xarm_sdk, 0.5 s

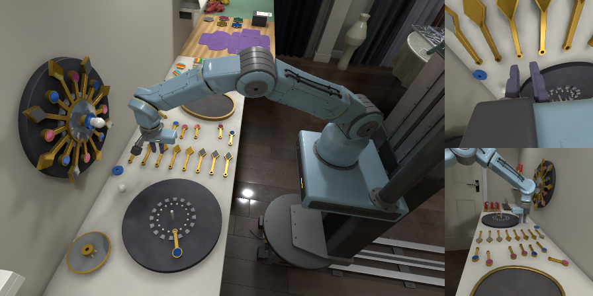R 709 121 878, 0 1 -100, -100 -3 0, 17. Base. Camera 435 662 1514, 5 -68 -73, -99 -14 6
arm.set_servo_cartesian([709.4, 121.4, 878.0, 179.8, 0.4, -88.3])
arm.set_gripper_position(198)
base.move(0.0, 0.0, 0.0)

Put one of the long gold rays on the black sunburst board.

arm.set_servo_cartesian([719.9, 97.6, 833.7, 180.3, 0.6, -89.6])
base.move(-0.1, 0.0, 0.0)
